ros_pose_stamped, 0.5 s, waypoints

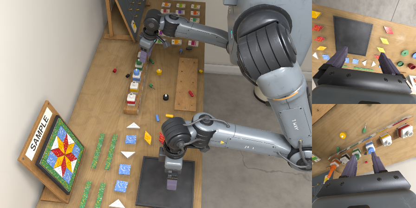R 394 -319 172, 19 -5 -98, 30 95 0, 44. L 220 290 209, 0 0 -100, 0 100 0, 94. Base. Camera 217 822 1119, 7 -67 -74, -99 -11 0
right_pose: {position: {x: 0.3937, y: -0.3186, z: 0.1717}, orientation: {x: 0.150, y: 0.984, z: -0.012, w: 0.097}}
right_gripper: {position: 0.0445}
left_pose: {position: {x: 0.2199, y: 0.2898, z: 0.2086}, orientation: {x: 0.000, y: -1.000, z: 0.000, w: 0.000}}
left_gripper: {position: 0.0940}
base: {forward: 0.0000, left: 0.0000, turn_left: 0.000}

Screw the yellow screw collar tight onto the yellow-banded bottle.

right_pose: {position: {x: 0.3514, y: -0.3769, z: 0.1023}, orientation: {x: -0.086, y: 0.996, z: -0.001, w: 0.020}}
left_pose: {position: {x: 0.2203, y: 0.2900, z: 0.2087}, orientation: {x: 0.000, y: -1.000, z: 0.000, w: 0.000}}
base: {forward: -0.0002, left: 0.0000, turn_left: 0.000}
